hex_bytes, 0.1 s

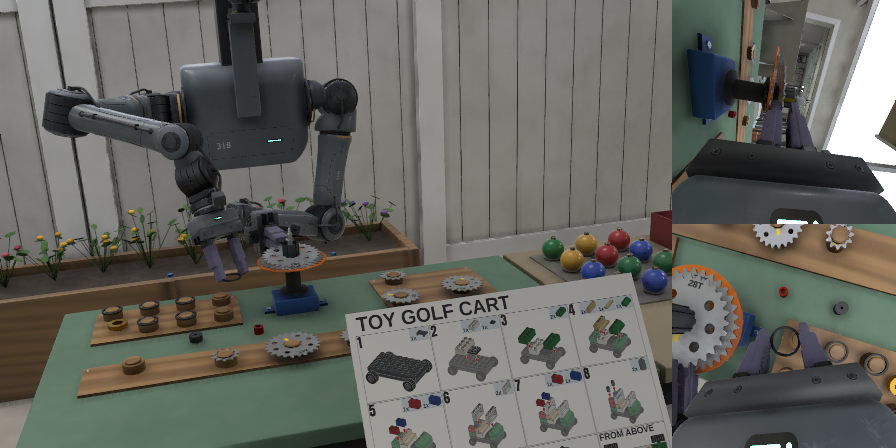R -242 483 1369, 31 88 -37, -77 0 -64, 41. L -146 458 1460, 42 0 -91, 0 -100 0, 13. Base. Camera 581, -2 28 96, 100 6 0

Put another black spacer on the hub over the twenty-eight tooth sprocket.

89278475A7DA802846A978198007C9800800800DE2800800800
